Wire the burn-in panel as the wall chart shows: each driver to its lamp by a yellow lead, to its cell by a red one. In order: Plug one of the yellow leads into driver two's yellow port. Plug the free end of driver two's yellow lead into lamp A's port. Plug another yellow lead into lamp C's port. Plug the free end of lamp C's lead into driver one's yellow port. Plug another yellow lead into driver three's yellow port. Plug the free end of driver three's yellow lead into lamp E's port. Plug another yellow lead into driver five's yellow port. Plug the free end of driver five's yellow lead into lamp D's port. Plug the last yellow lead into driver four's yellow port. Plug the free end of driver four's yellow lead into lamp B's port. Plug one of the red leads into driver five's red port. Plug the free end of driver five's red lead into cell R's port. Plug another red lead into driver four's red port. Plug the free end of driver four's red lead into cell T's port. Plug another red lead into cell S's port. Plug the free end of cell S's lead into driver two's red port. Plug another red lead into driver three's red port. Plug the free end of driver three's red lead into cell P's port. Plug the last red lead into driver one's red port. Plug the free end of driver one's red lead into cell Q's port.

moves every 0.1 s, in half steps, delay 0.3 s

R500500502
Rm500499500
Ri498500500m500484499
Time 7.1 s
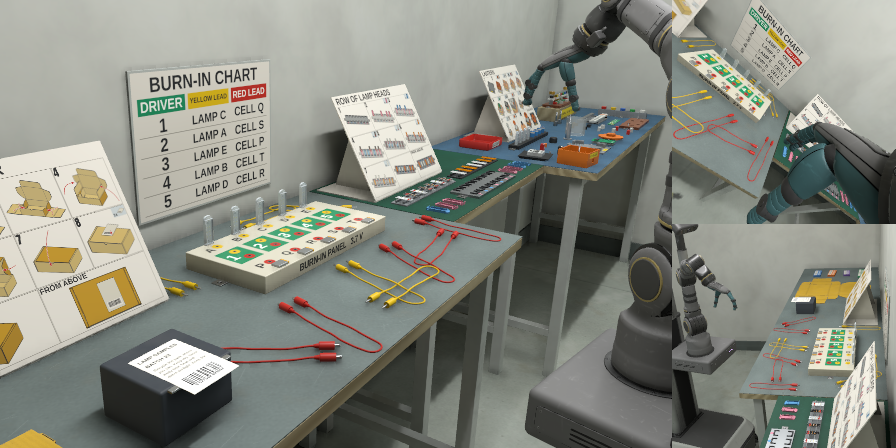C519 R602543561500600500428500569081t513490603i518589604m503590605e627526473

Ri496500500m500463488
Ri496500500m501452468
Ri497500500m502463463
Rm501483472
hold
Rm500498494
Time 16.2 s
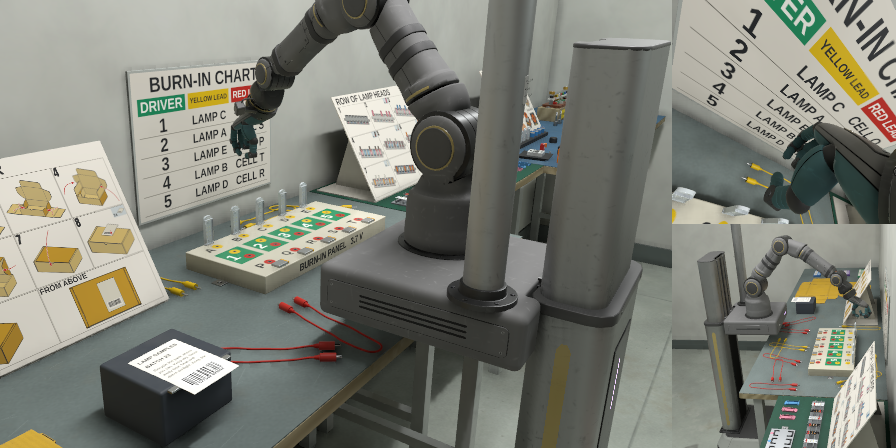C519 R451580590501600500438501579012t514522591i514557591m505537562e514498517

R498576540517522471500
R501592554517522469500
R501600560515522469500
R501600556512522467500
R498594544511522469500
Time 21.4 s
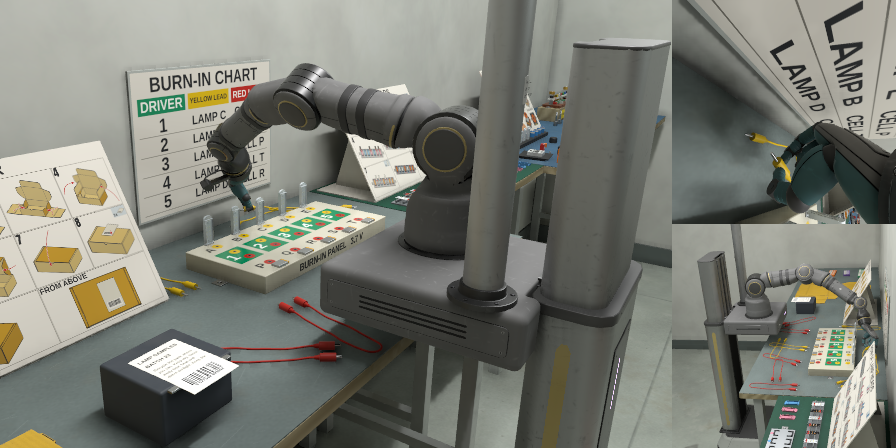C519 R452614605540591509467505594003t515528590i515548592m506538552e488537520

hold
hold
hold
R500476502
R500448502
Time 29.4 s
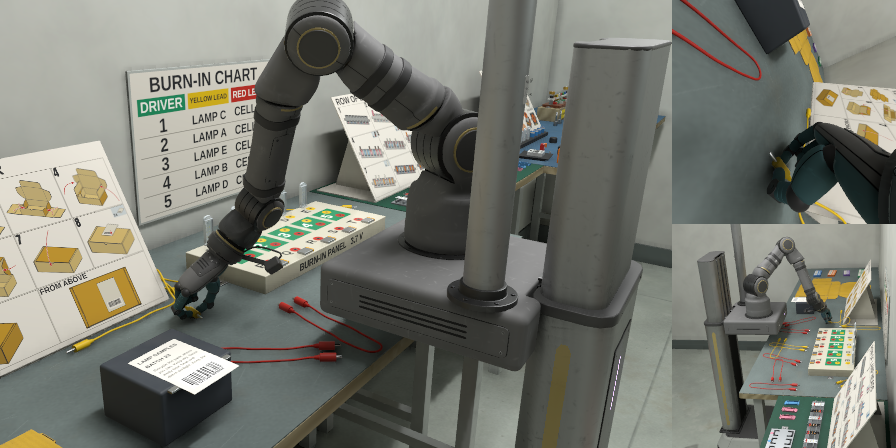C519 R443624492479595524426500433002t515528591i516547592m506538552e494510473

hold
R500498502
hold
hold
R500498502
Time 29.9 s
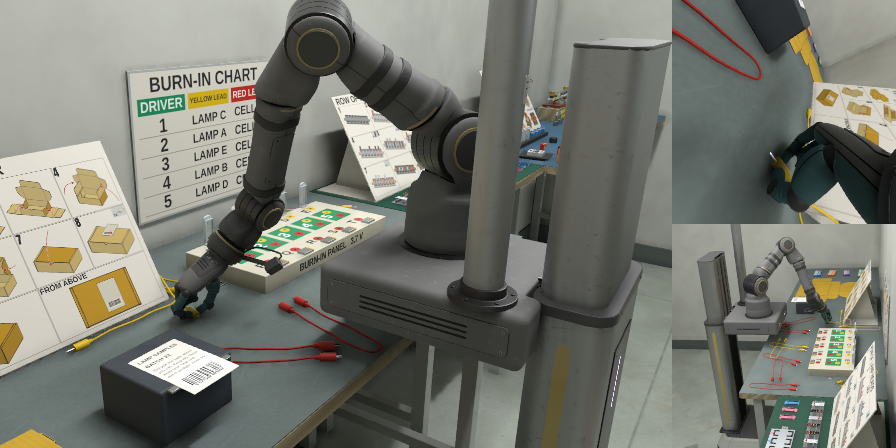C519 R443624492478595524426500433002t515528591i515547592m506538552e494510473

Rt500503499i500497498
Rt500501500i500499500
Rt500499500i500501500
Rt500498500i500502500
Rt500497499i500502499
Rt500497500i500503500
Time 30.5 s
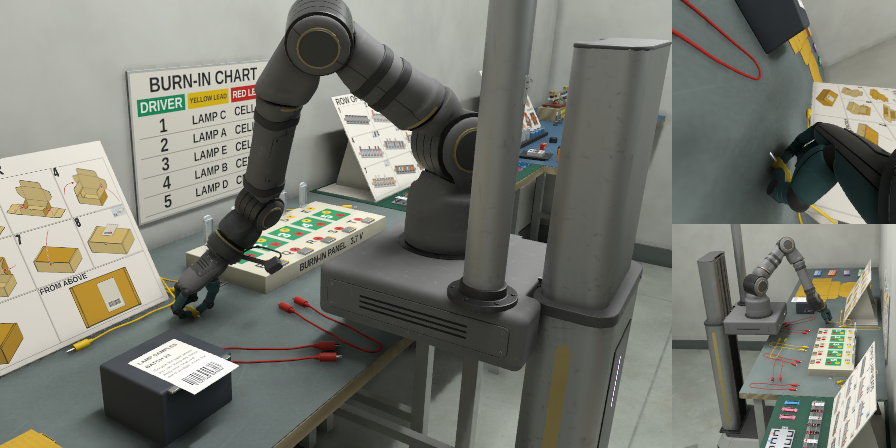C519 R442624492478595524426500433003t515528591i515548592m506538552e494510473

Rt500494501i499507500m500499504
Rt500497500m500498506
Rm500499507
Rt500501499m500500505
R498496502m500501504
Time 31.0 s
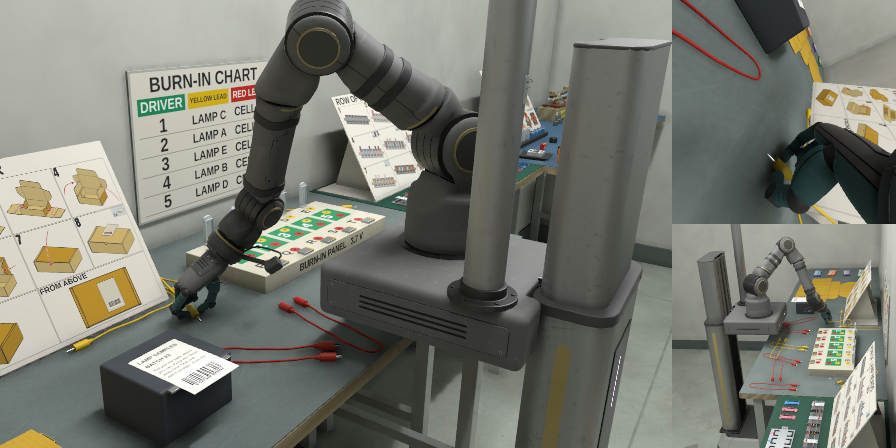C519 R442624492478595524426500433009t514523591i515552592m506538553e494510473

R498492502
R498484502m500500502
R500474502
R500464502
R500460502
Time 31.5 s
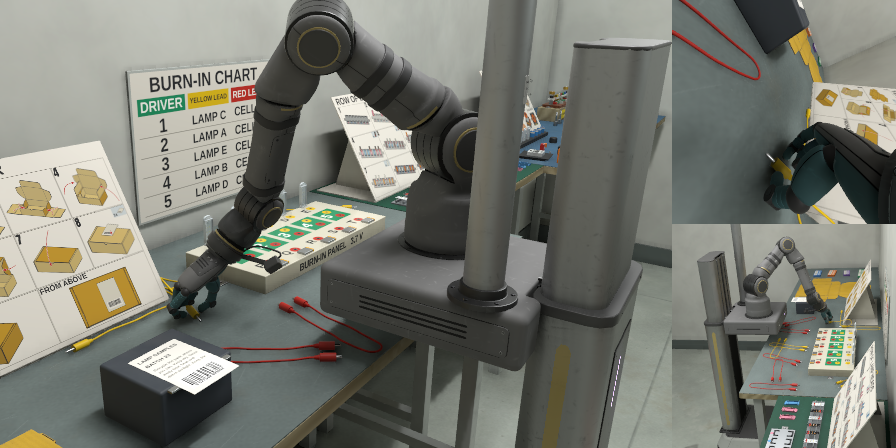C519 R442624492478595524426500433012t514522590i514556592m506537561e495510473

R500462502
R500470502
R500480502
hold
hold
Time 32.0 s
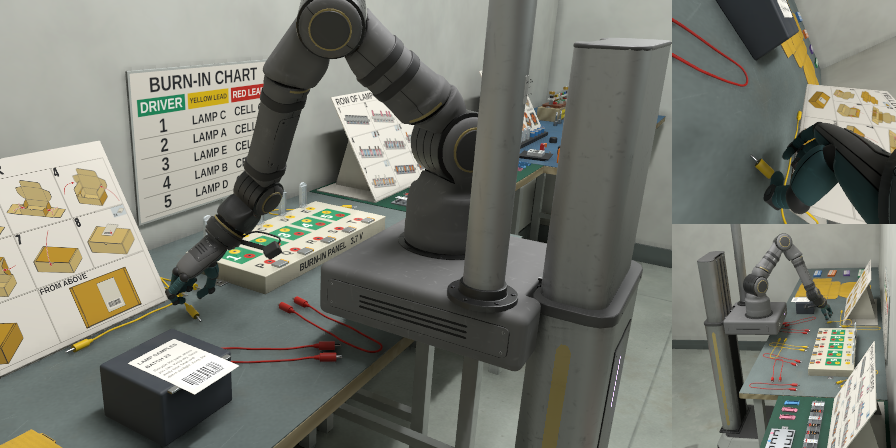C519 R442617492478595524426500433012t514523590i514556592m506537562e499504475

hold
R500498502496498498500
R498498502490498492500
R496496506481498485500
R492496508473498477500e486508533
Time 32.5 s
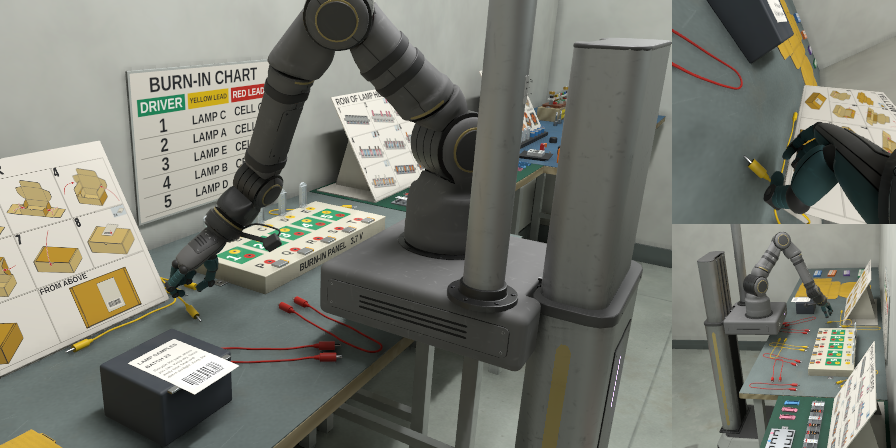C519 R442615492478595524426500433012t514523590i514556592m506537562e501502476

R491494512469496472500e478516533
R491496512466496468500
R491498514466496468500
R491500514464498468500
R491500514464496468500
